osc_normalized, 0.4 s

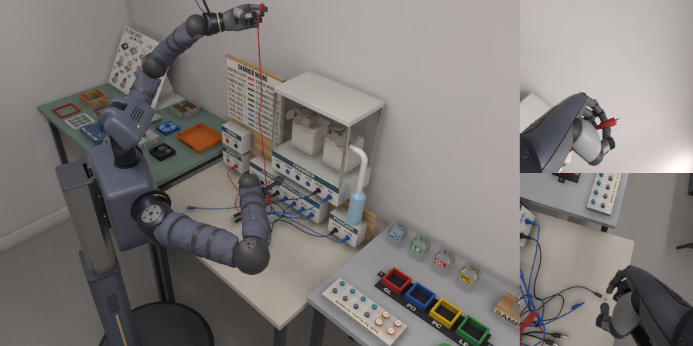R 413 -201 1031, 18 60 -78, 0 -79 -61, 9, tips 18 30 106, 18 64 108, 7 43 74, -10 40 66, -22 39 60. L 551 15 1680, 50 -85 18, -86 -50 0, 0, tips 18 -36 105, 19 -57 107, 6 -45 63, -10 -43 56, -22 -42 51. Base. Camera -143 -1209 2133, 39 69 -61, 88 -48 1

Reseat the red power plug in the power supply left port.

[0.000, 0.000, 0.000, 0.000, 0.000, 0.000, 0.81, 0.000, 0.000, 0.000, 0.000, 0.000, 0.000, 0.000, 0.000, 0.000, 0.000, 0.000, 0.000, 0.000, 0.000, 0.000, 0.000, 0.000, 0.000, 0.000, 0.000, 0.000, 1.00, 0.000, 0.000, 0.000, 0.000, 0.000, 0.000, 0.000, 0.000, 0.000, 0.000, 0.000, 0.000, 0.000, 0.000, 0.000, 0.000, 0.000, 0.000]
